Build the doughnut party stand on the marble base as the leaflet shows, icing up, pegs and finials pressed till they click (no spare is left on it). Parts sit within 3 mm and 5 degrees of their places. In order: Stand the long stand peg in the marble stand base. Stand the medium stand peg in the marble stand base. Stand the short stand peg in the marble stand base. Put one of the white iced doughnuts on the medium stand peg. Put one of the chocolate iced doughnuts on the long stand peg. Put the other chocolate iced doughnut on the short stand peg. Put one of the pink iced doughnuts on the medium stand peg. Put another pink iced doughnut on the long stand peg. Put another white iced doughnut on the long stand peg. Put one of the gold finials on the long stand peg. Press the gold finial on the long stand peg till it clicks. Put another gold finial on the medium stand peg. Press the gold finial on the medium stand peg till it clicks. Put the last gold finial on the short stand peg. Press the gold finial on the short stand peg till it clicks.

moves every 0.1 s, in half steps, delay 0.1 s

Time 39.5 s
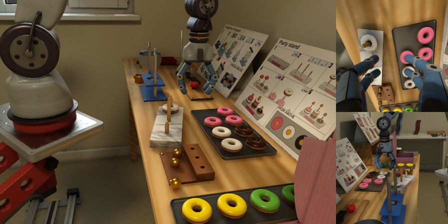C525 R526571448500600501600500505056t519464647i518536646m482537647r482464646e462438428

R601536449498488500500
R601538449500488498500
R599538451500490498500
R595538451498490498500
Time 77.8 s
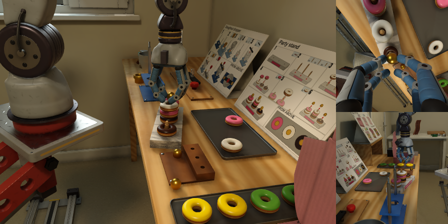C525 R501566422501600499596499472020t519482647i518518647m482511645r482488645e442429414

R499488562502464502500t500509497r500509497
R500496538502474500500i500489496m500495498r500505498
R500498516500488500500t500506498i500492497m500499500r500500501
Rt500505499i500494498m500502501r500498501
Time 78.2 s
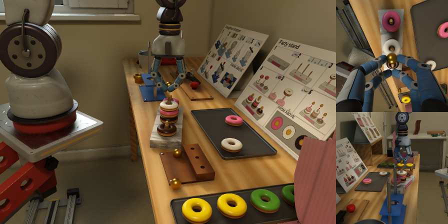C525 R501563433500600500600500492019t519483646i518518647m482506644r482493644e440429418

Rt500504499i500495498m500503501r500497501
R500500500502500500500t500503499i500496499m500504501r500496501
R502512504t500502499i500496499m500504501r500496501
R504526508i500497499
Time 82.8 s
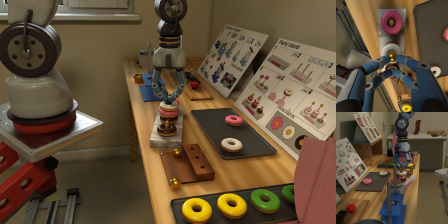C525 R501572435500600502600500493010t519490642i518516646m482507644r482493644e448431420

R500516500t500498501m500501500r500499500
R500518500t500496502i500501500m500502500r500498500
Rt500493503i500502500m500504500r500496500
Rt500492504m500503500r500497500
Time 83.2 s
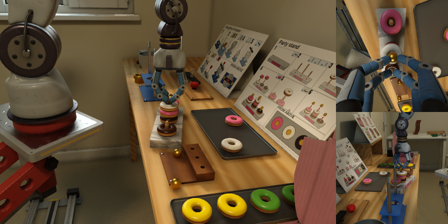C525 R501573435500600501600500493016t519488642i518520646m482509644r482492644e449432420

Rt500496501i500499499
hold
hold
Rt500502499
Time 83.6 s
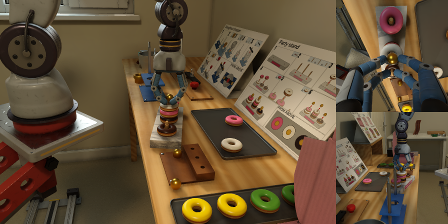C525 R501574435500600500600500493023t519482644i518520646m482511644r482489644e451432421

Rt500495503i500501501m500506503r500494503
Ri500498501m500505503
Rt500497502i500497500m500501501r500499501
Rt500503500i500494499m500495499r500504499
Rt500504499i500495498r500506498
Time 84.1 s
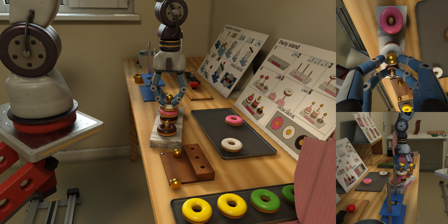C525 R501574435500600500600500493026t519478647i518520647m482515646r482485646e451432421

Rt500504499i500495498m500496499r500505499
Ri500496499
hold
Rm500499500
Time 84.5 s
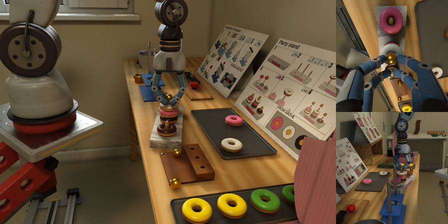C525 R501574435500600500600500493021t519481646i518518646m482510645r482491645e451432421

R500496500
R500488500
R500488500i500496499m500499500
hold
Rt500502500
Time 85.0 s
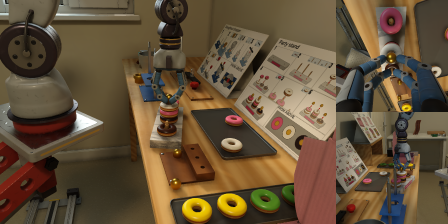C525 R501572435500600500600500493020t519481646i518517646m482509645r482491645e449432421

Rr500501500
hold
R500494500t500501500i500499500
R500484500t500499500i500501500r500499500
R500474496m500501500
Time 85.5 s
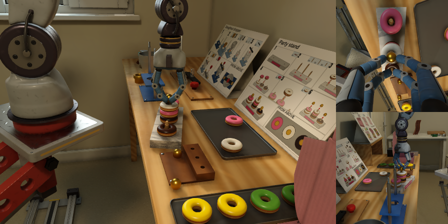C525 R501572435500600500600500493019t519482646i518517646m482509645r482492645e449432421

R500470492t500497500i500503500m500505501r500495501
R500482478500510500500t500493500i500506500m500513501r500487501
R502500460500524500500t500495500m500513501r500487501
R503516446500534500500m500510501r500490501
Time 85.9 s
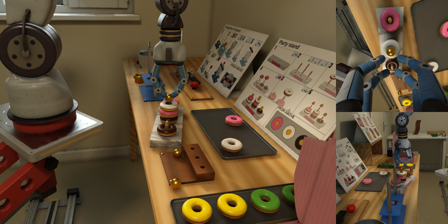C525 R502567433500600500600500491025t519478646i518519646m482513645r482487645e444430419

R503522442500538500500t500501500r500495501
R503526442500538500500
R503528444500536500500
R503530444498536500500r500499500
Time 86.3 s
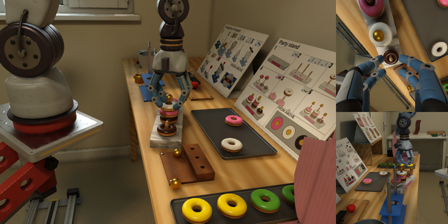C525 R502572420500600501593500463031t519476646i518523646m482523646r482478646e448431415

R503528444498536500500
R503528444500538500500
R503528444500538498500
R501528446498536498500
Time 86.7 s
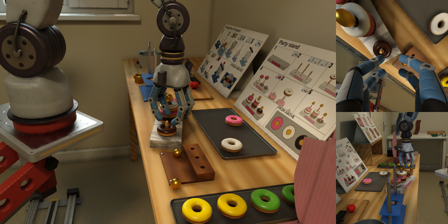C525 R503578409500600501580501440031t519477646i518523646m482523646r482477646e454433411

R503528448498536500500
R503526452500536500500
R502524460500536500500
R500520470500536500500
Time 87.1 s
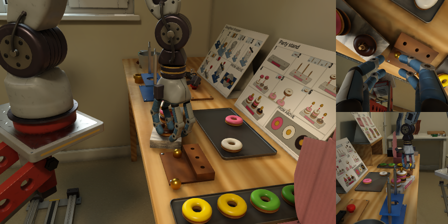C525 R503583399500600501564500423031t519477646i518523646m482523646r482477646e460436405

R502518480500536500500
R500512488500526500500
hold
hold
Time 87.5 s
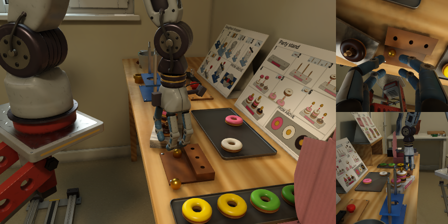C525 R503587394500600501544501410031t519477646i518523646m482523646r482477646e464438402

hold
R500516500498502500500
R500532502
R500542502
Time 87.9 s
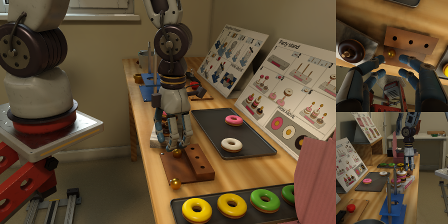C525 R503588394501600500543500410031t519477646i518523646m482523646r482477646e465438402

R500538500t500501500i500499500m500499500r500501500
R502530500t500504500i500496500m500496500r500504500
R500520500
R500510500t500504500i500496500m500496500r500504500
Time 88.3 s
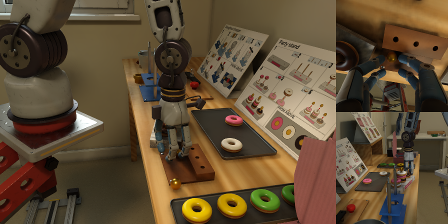C525 R503595395500600500543500410026t519479646i518521646m482521646r482479646e473443401

Rt500504500i500496500m500496500r500504500
Rt500502499i500496499m500496499r500504499
Rt500515494i500478491m500478491r500522491
Rt500526486i500463479m500464479r500536479
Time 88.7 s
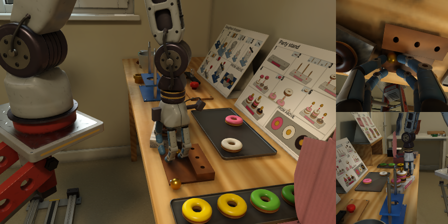C525 R503596395501600500543500410021t519482646i518519646m482517646r482483646e474443401

Rt500530484i500459474m500464476r500536476
Rt500527486i500462478m500475484r500525484
R500494500t500525488i500465480m500478487r500522487
R500486500t500523489i500466482m500479489r500521489
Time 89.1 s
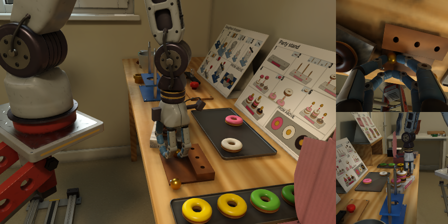C525 R503596395501600500543500410016t519484645i518516645m482505641r482495641e474443401

R500468502t500522490i500468483m500480489r500520489
R502452504500498502500t500520491i500471485m500482490r500518490
R500432512500484500500t500518492i500473487m500484492r500516492
R500420524500472500500t500517493i500476489m500487493r500513493
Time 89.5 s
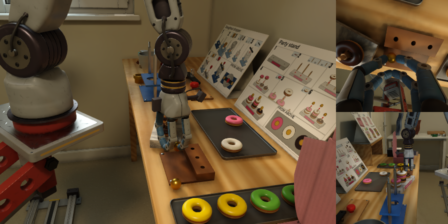C525 R503589395500600500544500410015t519484645i518515645m482505642r482495642e468440402

R497418542500464500500t500515494i500478491m500489495r500511495
R501428560500464500500t499514495i500480492m500490496r500510496
R499442574500462502500t499513495i500481492m500492496r500508496
R499452584500462502500t500512495i500483493m500494497r500506497
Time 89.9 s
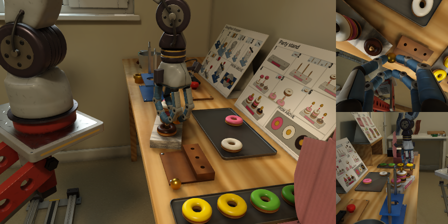C525 R503573405501600500565499424016t518484646i518516645m482506643r482494642e452432408

R499464590500464500500t500510496i500486495m500496498r500504498
R499472594502464500500t500508497i500489496m500498499r500502499
R501480596502464500500i500490497m500499500r500501500
R501484596502464500500t500507498
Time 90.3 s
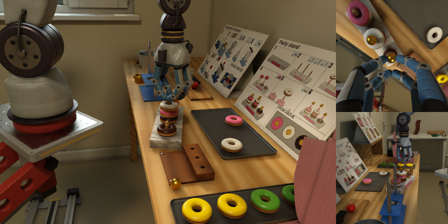C525 R503566421501600499581499441016t518484646i518516646m482506643r482494643e444430415

R501486596500464500500i500491497m500499500r500500501
R499488596502462502500t500506498i500491497m500501500r500499500
R499498592502462502500t500505498i500493497m500502500r500498500
R499510582502464500500t500503498i500495498m500504501r500496501
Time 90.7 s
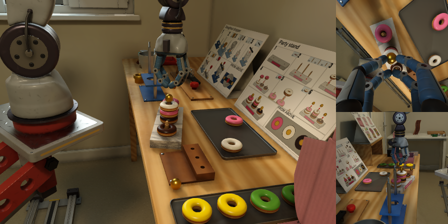C525 R503563443500600499594499467017t518483646i518516646m482507643r482492644e443430421

R501526558502464500500t500503499i500496499m500504502r500496502
R502530532502466500500t500505498i500494498m500501500r500499500
R502524512502478500500t500509497i500488496m500494498r500506498
Rt500511496i500484494m500490496r500510496
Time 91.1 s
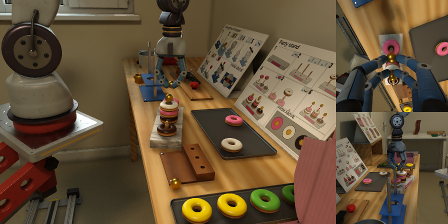C525 R503568453500600500600500491018t518483646i518517646m482510644r482489644e448432427

hold
R500498500500500500500t500511496
Rt500509497i499488496m500498499r500503499
R500500500500500498500t500507498i499491497m500501500r500500501
R498500500500500492500t500506498i499493498m500502501r500498501
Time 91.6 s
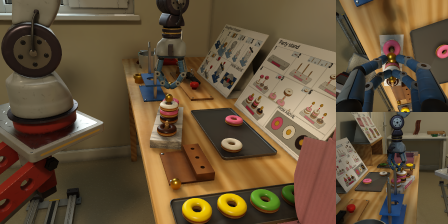C525 R503568453500600500600500492016t518484646i518516646m482506643r482493643e448432427

R498500500498500484500t500505498i499494498m500503501r500497501
R496500498496500476500t500504499i499495499m500504502r500496501
R496502498496500472500t500503499i499496499m500504502r500496501
R494500500498500474500i499497499m500504501r500496501
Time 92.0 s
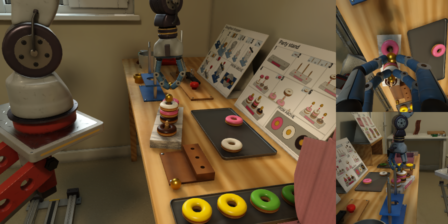C525 R503568453510599499599489492017t518483646i518517646m482509644r482491644e445431427

R496500502498500480500t500502499i499497499m500503501r500497501
R496500502500500488500i499497499
R500500500500500494500t500504499i499494498m500499500r500501500
Rt500506498i499490497m500495498r500505498
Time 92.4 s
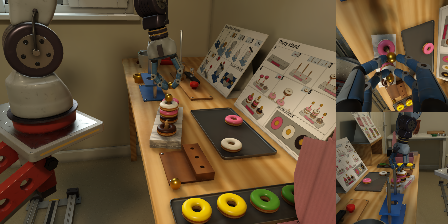C525 R503568454525597498597475493018t518483646i518517647m482513646r482487645e440430426

R500500500t500507498i499489497m500493498r500507498
Ri499490497m500495499r500505499
Rt500505499i499494498m500500501r500499501
R500508506t500504499i499495498m500504501r500496501
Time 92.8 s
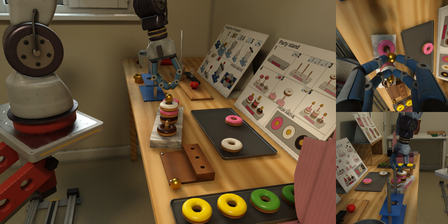C525 R502568453526597498596474493017t518483647i518516647m482508644r482492644e440430426

R498518510t500503499i499496499r500496501
R498528510i499497499m500504501r500496501
R500528502t500502499i499497499m500503501
R500520500i499497499r500497501
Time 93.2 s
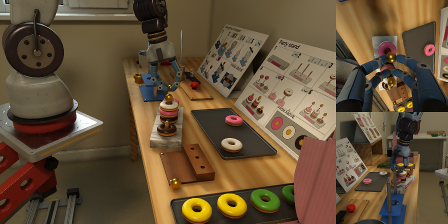C525 R502571455525597498596474493018t518483647i518517647m482511645r482489645e443431429

Ri499497499m500502501
Ri499498499
Ri499498499
Ri499498499m500501500
R502502500i499497499
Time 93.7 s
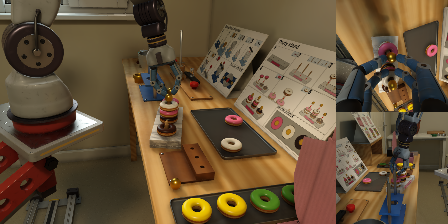C525 R502574455525597498596474493019t518483647i518518647m482514646r482486646e445432430

R502506498i499497499
R502508498t500503499i499495498m500498499r500501499
R500508500i499494498m500497499r500502499
R500506502t500504499i499494498r500503499
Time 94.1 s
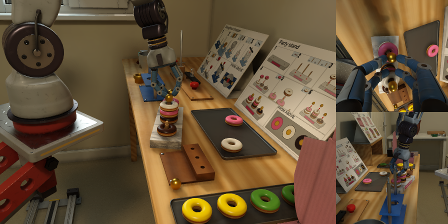C525 R502575455525597498596475493018t518483647i518517646m482514646r482486646e446432431

R500506500t500505498i499493498m500496499r500504499
Ri499493498
R500502500i499494499m500499500r500501500
Rt500503499i499495499m500501500r500499501
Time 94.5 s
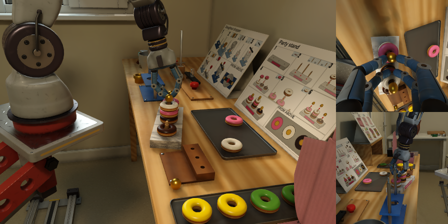C525 R502576455525597498596475493017t518483646i518517646m482510645r482490645e447433431

R500502500i499496499m500503501r500497501
Rt500502500i499496499
Ri499497499m500503501r500497501
Ri499497499
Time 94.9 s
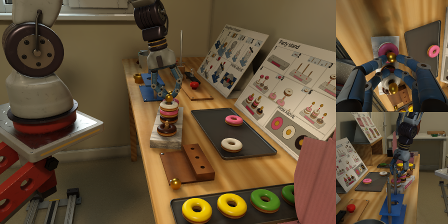C525 R502576455525597498596475493018t518483647i518517647m482512646r482488646e448433432

R500502500t500502499i499498499
R500506500i499498499
Rt500501500i500499500
R500504500t500499500i500500501
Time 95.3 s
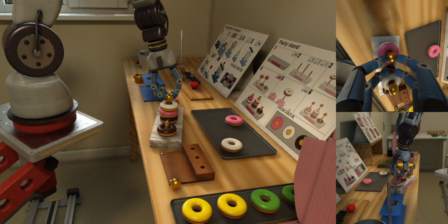C525 R502577455525597498596475493019t518483647i518517647m482513646r482486646e448433432

Ri500501500
Rt500499500m500501500r500499500
Rt500498500i500501499m500502500r500498500
Rt500497500i500503500m500504500r500496500
Rt500496500i500504500m500504500r500496500
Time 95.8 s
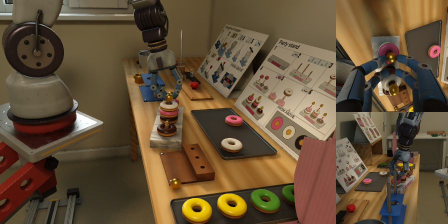C525 R502577455525597498596475493022t518481647i518519647m482515646r482485646e448433432

Rt500498500i500502500m500505500r500495500
hold
Rm500503500
R502498500500500506500t500501500
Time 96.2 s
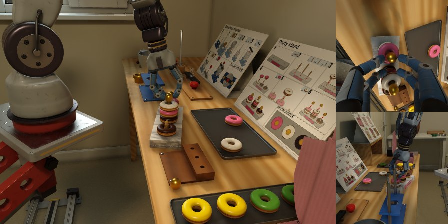C525 R502577455525597498596475493028t518478647i518522647m482519646r482480646e448433432

R502496498500500512500
R504496498502500520500
R504496500502500528500
R506494502504500530500
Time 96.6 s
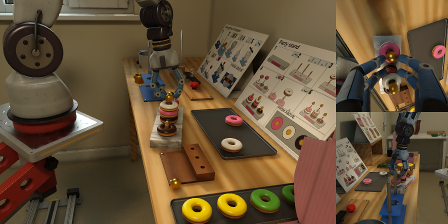C525 R503577454516599498598484492027t518479647i518522647m482521646r482480646e450433431

R504494502504498528500
R504496500
R502500500500500506500
R500500500500500502500
